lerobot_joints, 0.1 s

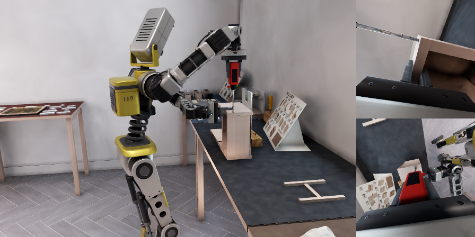R joints 135 28 -112 83 -52 96 155, 445 -140 1240, 0 0 -100, -96 27 0, 42. L joints 60 12 -98 110 -33 -83 2, 467 -82 1044, 96 -30 0, 0 0 -100, 16. Torso joints 464. Base. Camera -363 -1479 1432, 35 90 -25, 93 -36 -3
{"right_j1.pos": 135.0, "right_j2.pos": 27.9, "right_j3.pos": -112.5, "right_j4.pos": 82.9, "right_j5.pos": -51.6, "right_j6.pos": 96.4, "right_j7.pos": 155.1, "right_grip.pos": 38, "left_j1.pos": 59.6, "left_j2.pos": 12.0, "left_j3.pos": -97.7, "left_j4.pos": 109.6, "left_j5.pos": -33.1, "left_j6.pos": -83.1, "left_j7.pos": 2.5, "left_grip.pos": 14, "t1.pos": 464.4, "forward.pos": 0.0, "left.pos": 0.0, "turn_left.pos": 0.0}

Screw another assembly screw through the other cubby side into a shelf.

{"right_j1.pos": 135.0, "right_j2.pos": 28.2, "right_j3.pos": -112.5, "right_j4.pos": 83.4, "right_j5.pos": -51.7, "right_j6.pos": 96.2, "right_j7.pos": 155.3, "right_grip.pos": 29, "left_j1.pos": 59.7, "left_j2.pos": 12.0, "left_j3.pos": -97.6, "left_j4.pos": 109.6, "left_j5.pos": -32.9, "left_j6.pos": -83.1, "left_j7.pos": 2.2, "left_grip.pos": 0, "t1.pos": 464.5, "forward.pos": 0.2, "left.pos": 0.1, "turn_left.pos": 0.0}
